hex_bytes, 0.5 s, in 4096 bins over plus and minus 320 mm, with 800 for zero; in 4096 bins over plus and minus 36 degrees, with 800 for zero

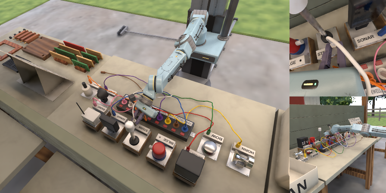R -107 662 407, -57 50 -65, -76 -1 65, 15. Camera 768, -7 77 63, 100 9 0

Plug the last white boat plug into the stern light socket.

7AD7FA832800800800FFF
